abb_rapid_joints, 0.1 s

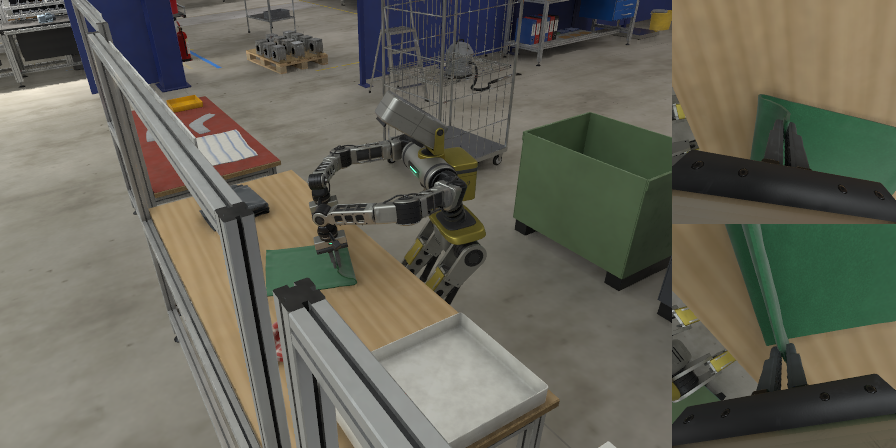R joints 86 9 -82 72 -86 100 -19, 460 -2 895, -18 1 -98, 98 -12 -18, 9. L joints 106 40 -114 78 -70 88 -62, 493 258 894, -17 2 -99, 98 -11 -17, 5. Torso joints 336. Base. Camera 785 1776 1977, -17 -84 -51, -97 23 -6
T_ROB_R: MoveAbsJ [86.3,9.0,-82.2,72.1,-86.3,99.8,-19.5], vmax, fine, tool0;
T_ROB_R: g_MoveTo 8.8;
T_ROB_L: MoveAbsJ [105.9,39.9,-114.1,78.3,-70.4,87.9,-62.4], vmax, fine, tool0;
T_ROB_L: g_MoveTo 4.7;
Set_torso [335.7];
Set_base [0.0,0.0,0.0];

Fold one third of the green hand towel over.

T_ROB_R: MoveAbsJ [85.6,6.8,-82.9,64.9,-87.0,99.4,-24.6], vmax, fine, tool0;
T_ROB_R: g_MoveTo 8.7;
T_ROB_L: MoveAbsJ [102.7,35.7,-113.7,70.0,-69.7,88.8,-66.3], vmax, fine, tool0;
T_ROB_L: g_MoveTo 0.0;
Set_base [0.2,0.0,0.0];
